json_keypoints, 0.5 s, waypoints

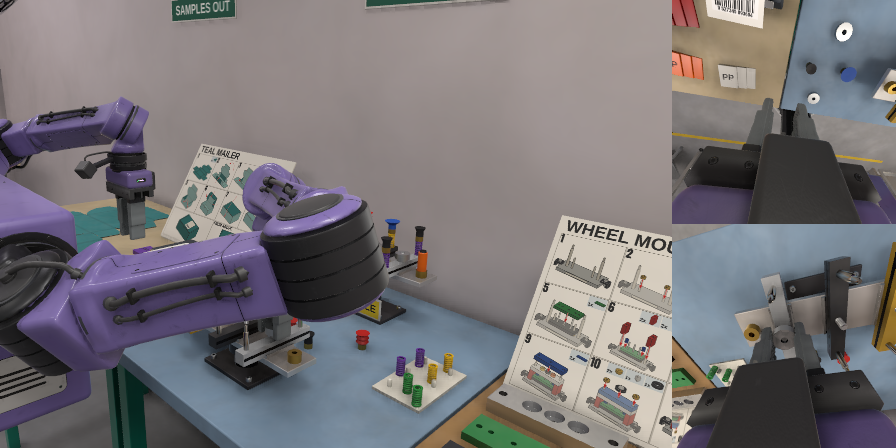R 392 -197 99, 0 0 -100, 0 100 0, 27. L 351 193 171, 0 0 -100, 3 -100 0, 28. Base. Camera -80 -779 477, 69 67 -27, 70 -71 4
{"right": {"points": [392.2, -196.6, 219.4, 391.8, -220.0, 99.4, 392.0, -173.0, 99.4]}, "left": {"points": [351.0, 192.6, 290.9, 351.8, 168.6, 170.9, 350.3, 216.7, 170.9]}, "base": [0.0, 0.0, 0.000]}

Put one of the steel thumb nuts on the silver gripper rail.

{"right": {"points": [392.0, -196.7, 217.2, 382.6, -199.9, 97.2, 401.5, -192.9, 97.2]}, "left": {"points": [351.9, 192.9, 290.8, 352.6, 168.9, 170.8, 351.1, 217.0, 170.8]}, "base": [0.2, 0.0, 0.000]}
